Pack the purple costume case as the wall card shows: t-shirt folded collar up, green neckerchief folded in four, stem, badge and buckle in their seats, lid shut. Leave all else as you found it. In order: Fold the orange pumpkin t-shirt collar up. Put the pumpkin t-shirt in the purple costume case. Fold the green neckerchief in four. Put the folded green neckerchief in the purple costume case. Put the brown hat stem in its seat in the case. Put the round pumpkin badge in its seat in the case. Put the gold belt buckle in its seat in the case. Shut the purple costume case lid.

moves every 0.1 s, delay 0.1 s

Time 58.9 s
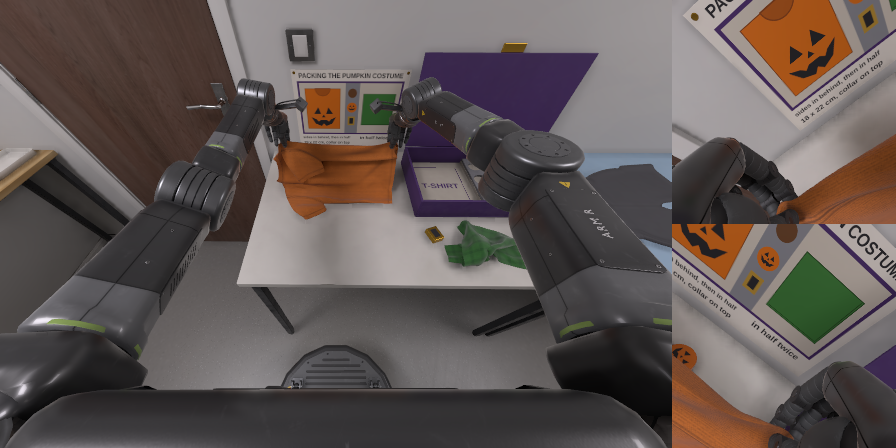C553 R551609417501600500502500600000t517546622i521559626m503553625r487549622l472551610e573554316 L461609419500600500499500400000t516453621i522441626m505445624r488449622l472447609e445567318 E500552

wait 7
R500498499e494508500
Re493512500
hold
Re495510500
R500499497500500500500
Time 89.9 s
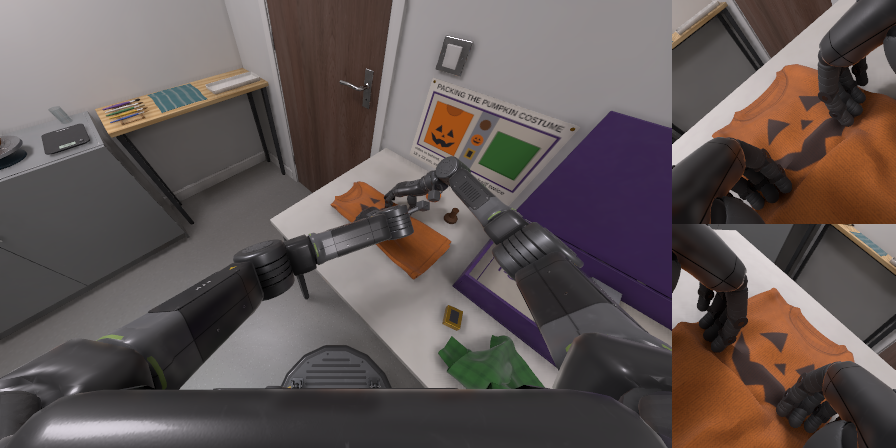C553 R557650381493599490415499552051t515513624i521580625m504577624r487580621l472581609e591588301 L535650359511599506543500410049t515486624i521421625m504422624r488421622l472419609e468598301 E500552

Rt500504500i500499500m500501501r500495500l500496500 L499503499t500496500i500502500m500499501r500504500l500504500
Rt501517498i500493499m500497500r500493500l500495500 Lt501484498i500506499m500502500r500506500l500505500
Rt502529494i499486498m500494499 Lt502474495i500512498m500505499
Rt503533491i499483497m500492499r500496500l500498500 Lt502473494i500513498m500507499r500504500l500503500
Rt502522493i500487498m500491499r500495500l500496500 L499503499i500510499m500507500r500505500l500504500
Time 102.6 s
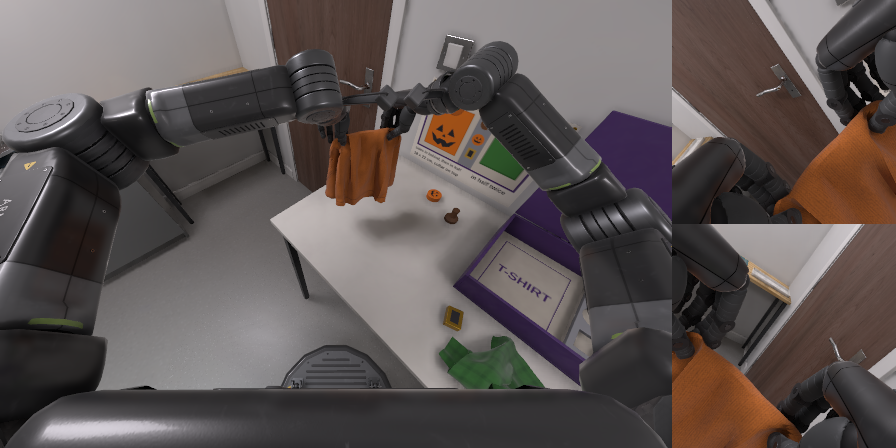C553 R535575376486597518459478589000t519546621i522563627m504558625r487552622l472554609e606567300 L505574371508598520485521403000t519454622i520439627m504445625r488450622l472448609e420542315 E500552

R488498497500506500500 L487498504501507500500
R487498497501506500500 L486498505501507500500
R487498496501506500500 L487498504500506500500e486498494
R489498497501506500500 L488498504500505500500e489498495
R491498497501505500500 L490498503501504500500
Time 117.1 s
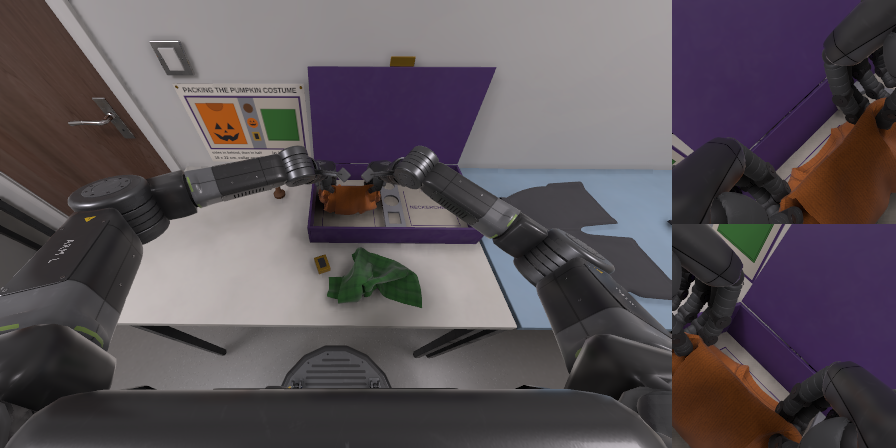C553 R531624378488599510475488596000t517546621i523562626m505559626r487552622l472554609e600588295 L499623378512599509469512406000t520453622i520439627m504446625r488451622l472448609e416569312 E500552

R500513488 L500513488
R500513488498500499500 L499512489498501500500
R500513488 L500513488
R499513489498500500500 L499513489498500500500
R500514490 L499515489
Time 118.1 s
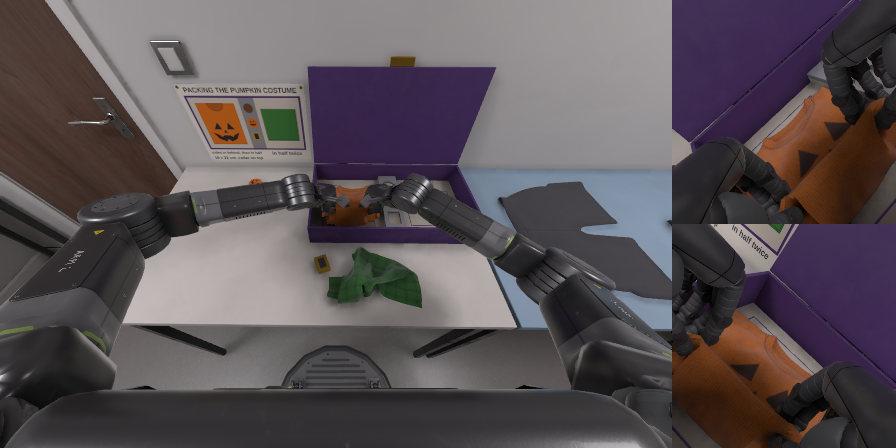C553 R531638368488599504475493597000t517546621i523562626m505559626r487552622l472554609e601594289 L499637368512599503469507405000t520453622i520439627m504446625r488451622l472448609e415576309 E500552

hold
hold
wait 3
L500499500
hold
L500499500
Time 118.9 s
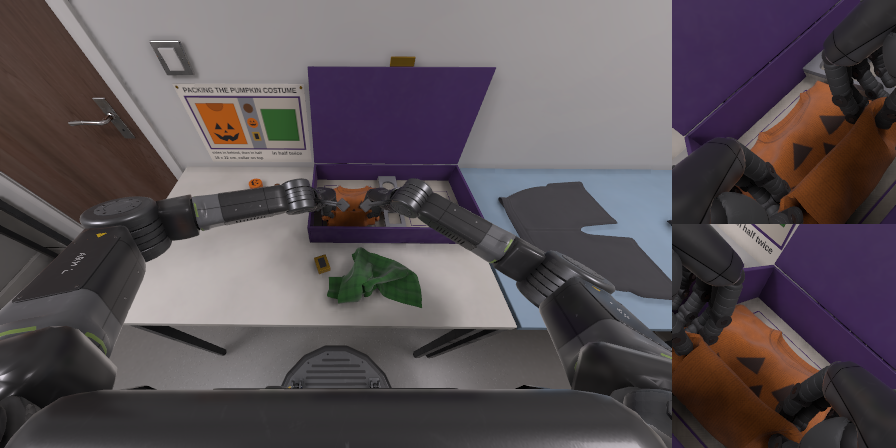C553 R531639367488599504475494597000t517546621i523562626m505559626r487552622l472554609e601595289 L499639368512599503469506405000t520453622i520439627m504446625r488451622l472448609e415577309 E500552

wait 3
Rt504530482i497473488m499486493 Lt501467479i500530486
Rt503526485i497475490m499487494 Lt499479488i500523491m500506496r499497500l500498500
R500499500499500500500t502519491i498480493m500490496r500501500l500502500 L499499500t496499499i501510496m500499499r499492500l500494500
R500499501t500502500i499489497m501496498r500505500l500505500 L499498501499500500500t495510502i501504498m500497500r500492500l500493500
R499498501499501500500t499488503i500499499m501503499r500509500l500510500 Lt494516503i501499499m500492501r500492499l500492500
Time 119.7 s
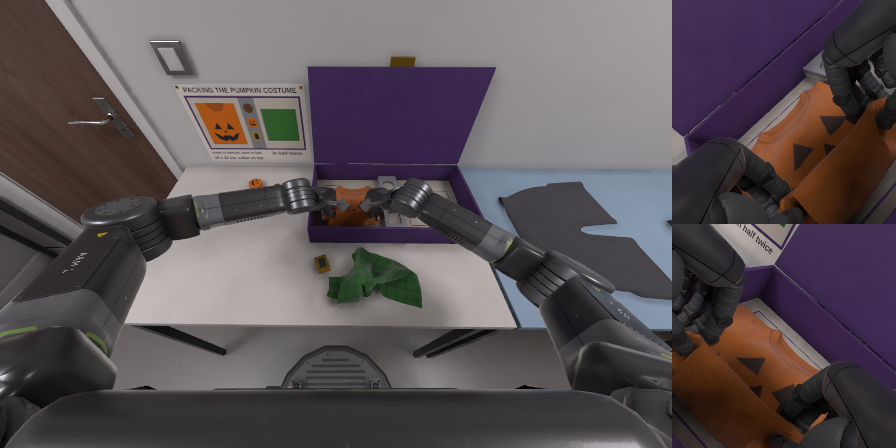C553 R531639367488599503475494597000t516545621i522562627m503559626r487553622l472555609e601594289 L498639368512599502468506405000t520456622i520439626m504444625r487446622l472444609e415577309 E500552

R499498501499501500500i499497499m500501499r500506500l500506500 L500498501499500500500t494511502i501501499m500495501r500496500
R500498501t498485502i499504499m500506500r500508500l500508500 L500499501t497511501i501494500m500492500r500492500l500492500
R500498501499500500500t499493501i499501499m500502500r500503500l501502500 L500498501499500500500t500502500i500498500m500498500r500497500l500496500
R500498501t500493500i500506500m500506500r500507500l501506500 L499498501t501505500i500493500m500494500r500493500l500493500
R499498501499500500500t501500500i500502500m500502500r500502500l500502500 L499498500499500500500t501500500i500498500m500499500r500498500l500497500
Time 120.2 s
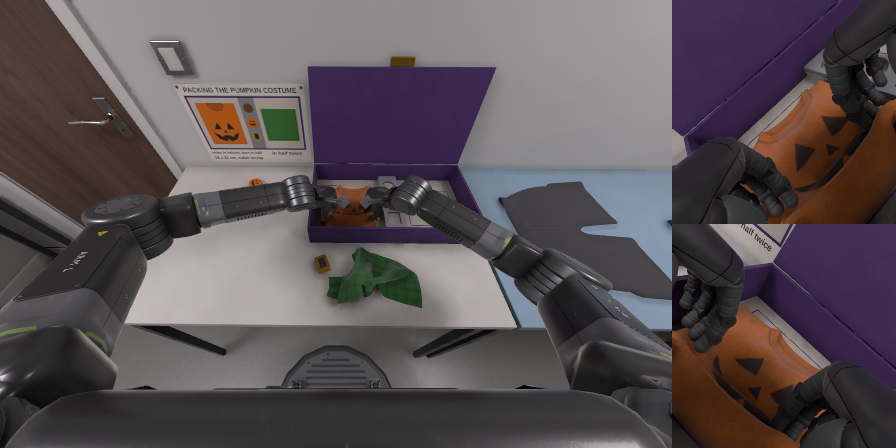C553 R531639368488599501476496597019t514529625i521562625m504563625r487563622l472565609e600594290 L498639369512599500469504405020t514471625i521437625m504436625r487437621l472434609e415576310 E500552

Rt500495500i500507500m500507500r500507500l500507500 L499498500t500505500i500494500m500494500r500493500l500494500
R499498500t500496500 L500498500m500496500
hold
Lr500499500
hold
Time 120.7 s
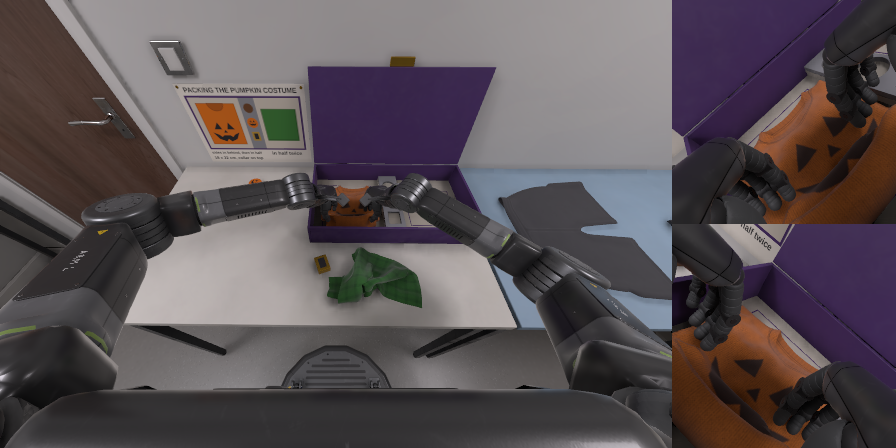C553 R531639369488599500476497597032t515524625i521570625m504571625r487571622l473572609e600594290 L498638369512599500469504405031t515476625i521430625m504430625r487429621l472428609e416576310 E500552

hold
R500496496499500499500 L500497496499500500500
R500493494t500499500i500501500l500501500 L499494494t500501500i500499500m500499500l500499500e498493501
R500489491498500500500 L499489491499500500500
R500487489m500501500r500501500l500501500 L499486489498500501500i500499500r500499500l500498500
R500484487498499500500 L500484487
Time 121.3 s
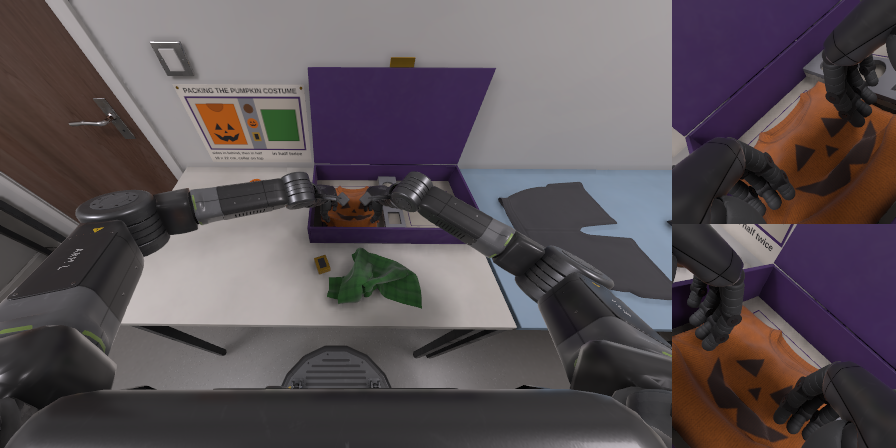C553 R531636366488599498476499597033t515523624i521571625m504571625r487571622l473573609e601593290 L498636366511599498469502405033t514477625i521429625m504429626r487429621l472427609e414573310 E500552

R500482486498499500500t500499500i500501500r500501500l500501500 L500483486498500500500t501501500i500499500m500499500
R500481487 L499482486
R500481487m500501500r500501500l500501500 L499481486r500499500
R500481487e508491501 L499480487t500501500
R500480487t500499500i500501500m500501500r500501500l500501500 L499480488t500501500i500499500m500499500r500499500l501499500
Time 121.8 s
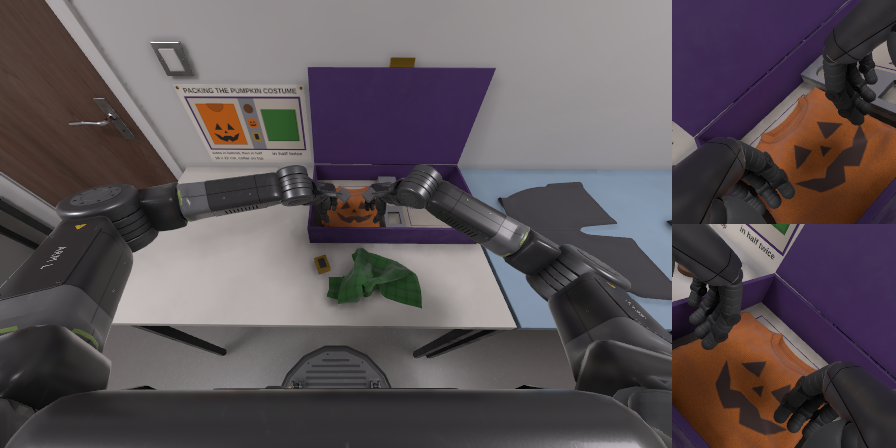C553 R531627360488599497475500597035t515522624i521572625m504572625r487573622l473574609e605590290 L498627360512599496469500405035t515478625i521428625m504428626r487427622l472426609e411570310 E500552

R501480488 L498481489
R502480490501500500500t501498500i500502500m500502500r500502500l500502500 L497481489501500500500t500502500i500498500m500498500r500498500l500498500
R503480490502500500500r500501500 L496480490e491488498
R505481490502500500500t500497500i500502500m500502500r500502500l500502500 L494480490502500500500t500502500i500498500r500498500l500498500
R507480491502500500500t500498500 L492480491503500500500t500502500m500499500
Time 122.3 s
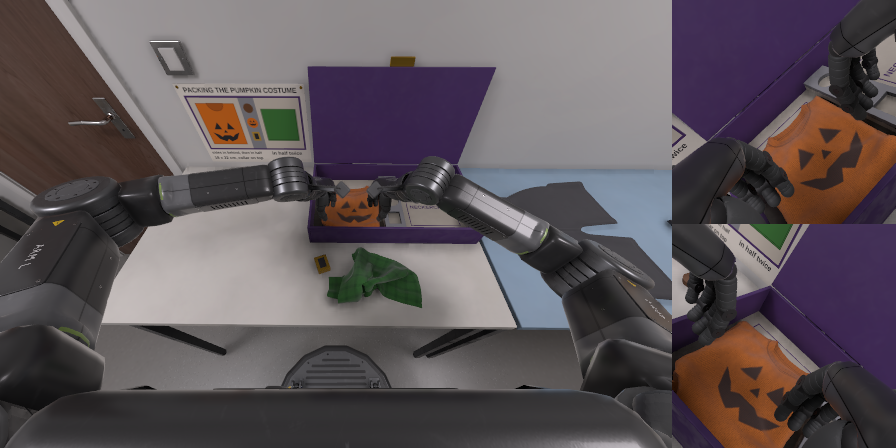C553 R532618355488599499475498597039t515520624i521574625m504574625r487575622l472577609e609586289 L496618356512599498469502405039t515480625i521426625m504426626r487425622l472423609e407565309 E500552

R508480492503500500500t500498500i500502500m500502500r500502500l500502500 L491481491503500500500t500502500i500498500m500498500r500498500l500498500
R509481493m500501500 L491480493503501500500r500499500
R509483493502500500500t500499500m500501500 L491483494t500502500r500499500
R508486495502500500500t500499500 L492486495502500500500t500501500
R506489497 L493489497
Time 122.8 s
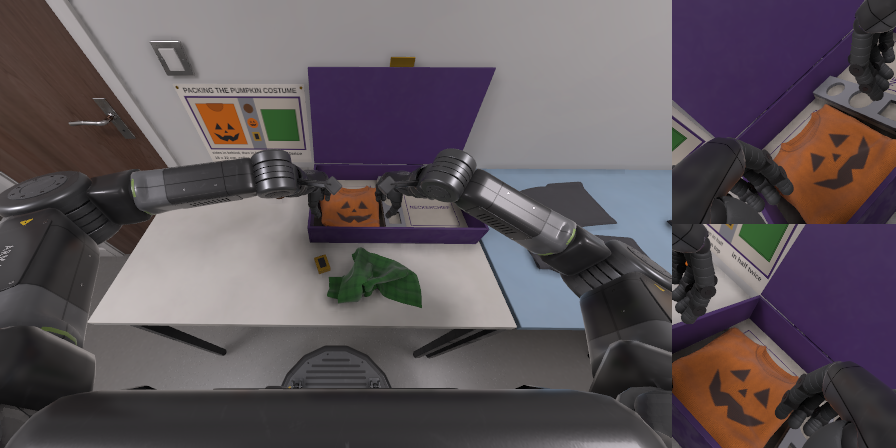C553 R536610352488599503475494597043t515518624i521576625m504576625r487576622l472578609e613582286 L492610353512599502468506405043t515482625i521424625m504424626r487424622l472422609e402562307 E500552

R503493498 L496493498
hold
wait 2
Rt500499500i500502500m500499500
Rt500493501i499509502m500490495r500495498l500499500
Rt500482501i497519501m501477480r501480487l503484497
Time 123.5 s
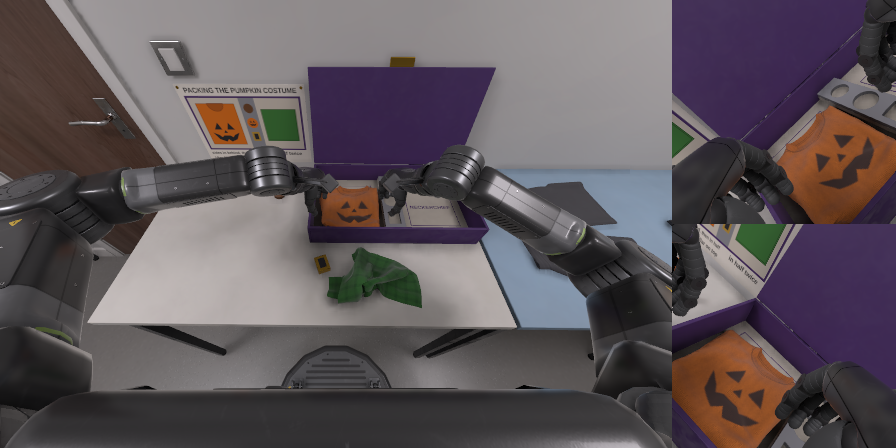C553 R537608352488599503475494597044t515517624i521578625m504575625r487576622l472578609e614582286 L491608353512599503469506405043t515482625i521424625m504424626r487423622l472422609e401561306 E500552

Rt500475499i495523499m502471462r502465465l506467483
Rt500478498i495519497m502481459r502473456l506464461
Rm501492473r501488462l503480457
Ri499504499m501499489
Rm500500496r501500493l500501489
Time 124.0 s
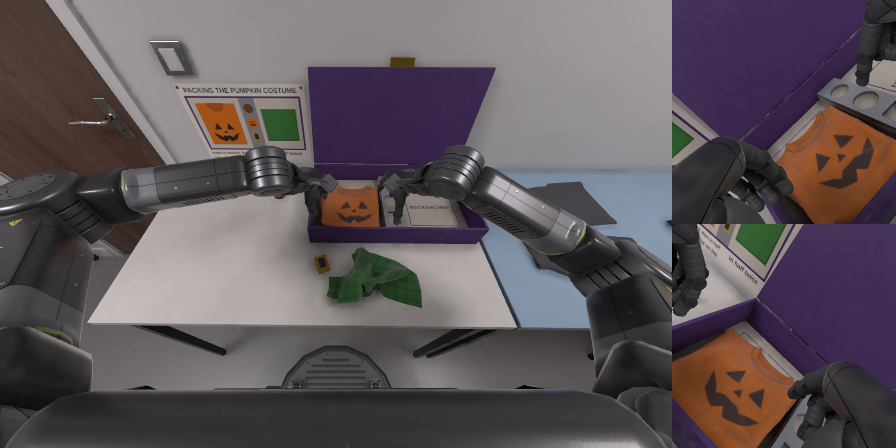C553 R537608352488599503475494597071t515489623i515605624m506544577r489540571l479538566e614582286 L491608353512599503469506405043t515482625i521424625m504424626r487423622l472422609e401561306 E500552

Rm500500498r501500498l500501497
R498499501t500504501i500499500r500500499l500500498 L497499498
R494499506500501499500t500509502i500495501m500500499r500500498 L494498497501499501500
R489499512t500505501i500498500r500500499 L490498496502499501500
R485500517499502499500t500505501i500498500 L486498496502498501500
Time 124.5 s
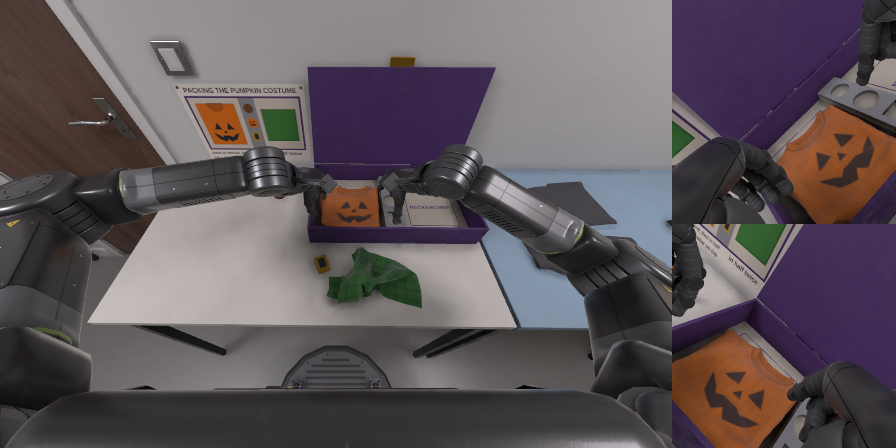C553 R536608353489599503476494597062t515494625i515598626m506544574r490540566l478539560e611582289 L490608352511599504469507405043t515482625i521424625m504424626r487423622l472422609e399561305 E500552

R482500521499502499500t500515502i500488502m500500498r500500498l500500498 L482498495503497502500
R479501524499502498500t500501500i500504499m500500501r500500501l501500500 L480497493503497502500e486495490
R477502524499502498500t500500499i500503498r500500501 L479497492503497502500
R477503524500503498500i500502497m500500501l500500501 L478497492503497502500
R477503523500503498500t500506499i500497498 L478499492503496502500
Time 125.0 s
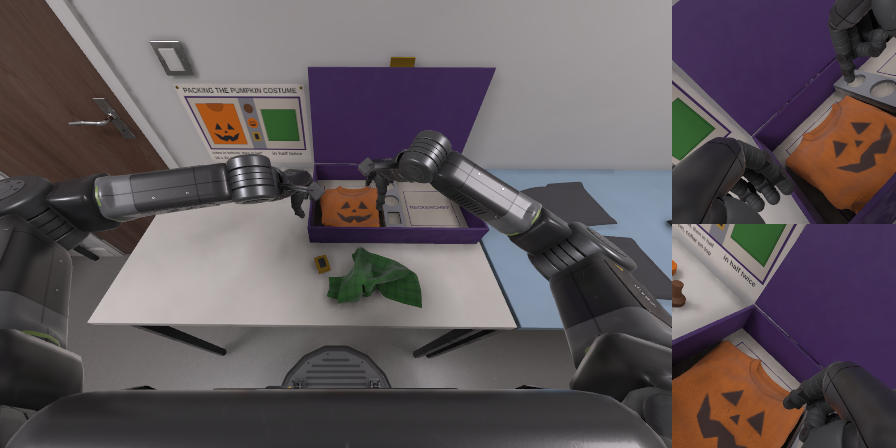C553 R527610365491600501479497598054t515499625i515593627m506544575r490540566l479539559e599583299 L481607350508599509473511404043t515482625i521424625m504424626r487423622l472422609e393560300 E500552

R478503522500503499500t500505500i500497498 L479499492503496502500
R478504521499502499500t500507500i500494499 L479499492503497502500
R478505521499502499500i500495500 L478498492504497502500
R477505520500503498500t500509500i500495500 L477498492503497502500
R477506519500503499500t500503500i500495500 L478499491502497501500
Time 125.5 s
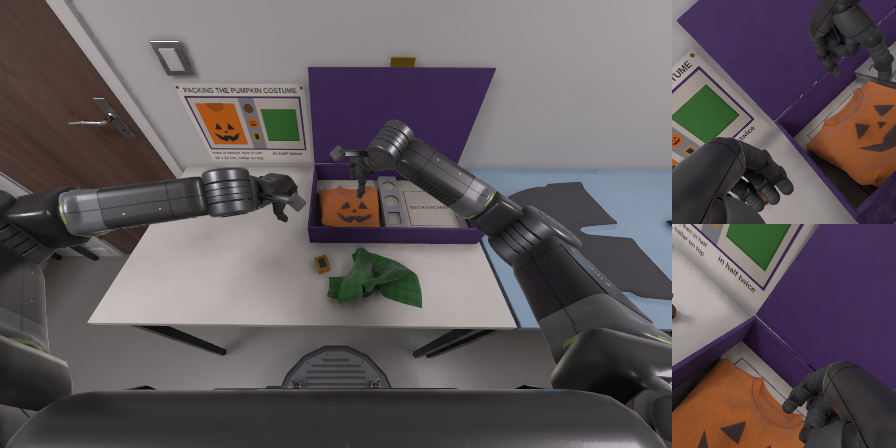C553 R516612376494600499483500599042t515508625i515585625m506544574r490540566l478539560e584582307 L470607347504599515479516404043t515482625i521424625m504424626r487423622l472422609e385560292 E500552

R477506517500503499500t500503500i500495500 L478499492502498501500
R478509517500504500500t500503500i500496500 L477500491
R477510516501504500500i500497500e471496508 L477499492e483493477
R477513516501504500500t500503500 L477500491
R477514516501504500500t500504500i500495500 L477499491
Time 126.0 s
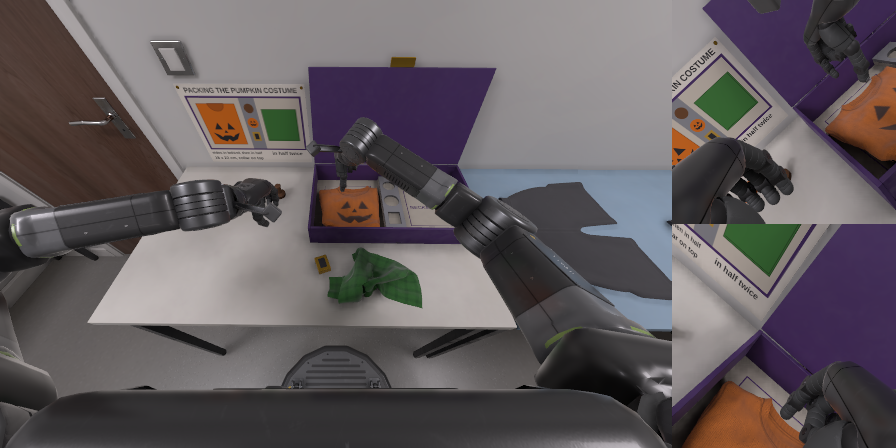C553 R505617385495600499489500599032t515514625i515578625m506544574r490540566l478539560e569580312 L458607343503598517481518403043t515482625i521424625m504424626r487423622l472422609e377558282 E500552

R478517515500504500500t501513498i501487498m500500497r500500497l501501498 L476501491
R478517514501504500500t500501500i500499500m500499500r499500500l501500500 L476500492
R480516511501503500500t500498500i499504500m500500501r500500501 L479501492
R482514509501503500500i499506501l500500501 L482500492
R486511507t500499500e477495501 L486500493
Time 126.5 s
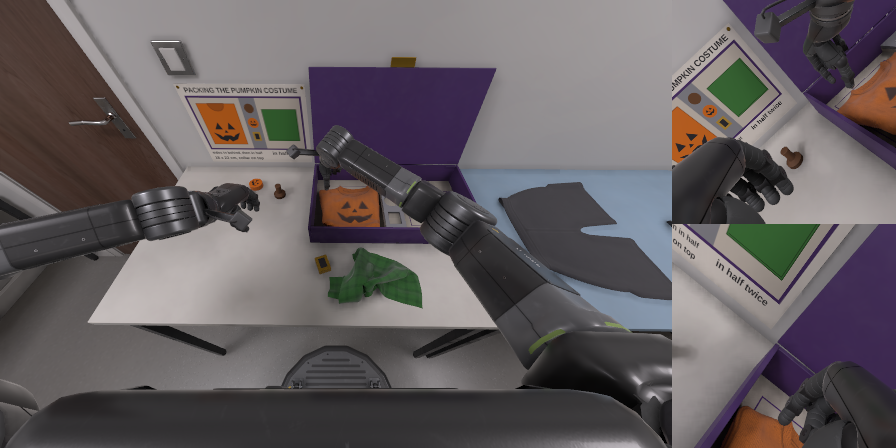C553 R494625393495600499495500600027t515518624i515575625m506544574r490540566l479539559e554580313 L447608340503598517481518403043t515482625i521424625m504424626r487423622l472422609e371556270 E500552

R491507505501502501500e485494501 L491499496
L497499498
R501500500
R502500499500500500500
hold
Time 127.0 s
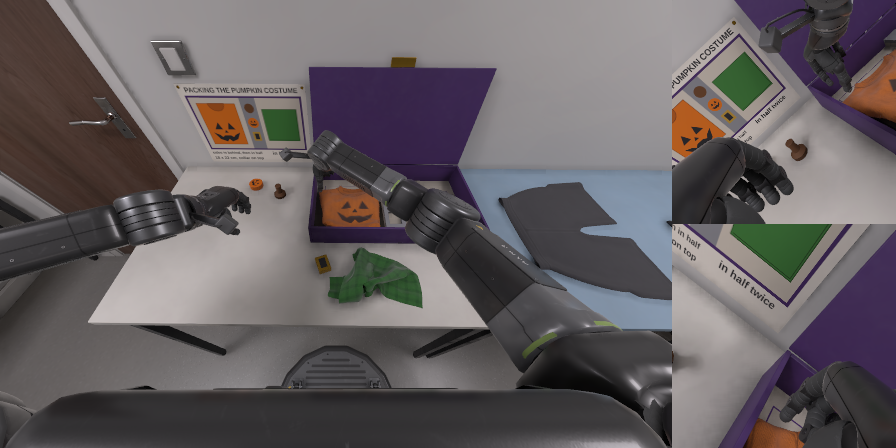C553 R491628395495600500497500600028t515517624i515576626m506544574r490540566l479539560e550579313 L444608339503598517481518403043t515482625i521424625m504424626r487423622l472422609e370556267 E500552

hold
R500498499
hold
hold
L502499499
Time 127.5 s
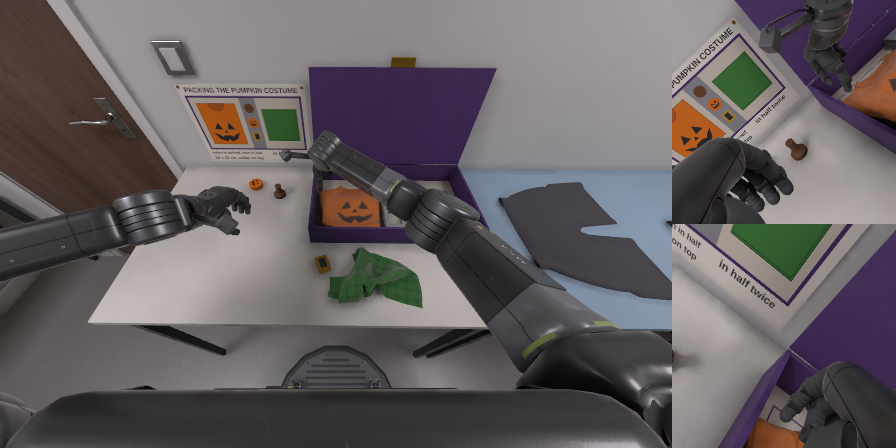C553 R490628395495600500497500600028t515517624i515576626m506544574r490540566l479539560e550578313 L444608339503598517481518403043t515482625i521424625m504424626r487423622l472422609e370556267 E500552

hold
hold
hold
R501502498500500501500
R500506498500500502500e501501500
R499512499500500503500e501500500
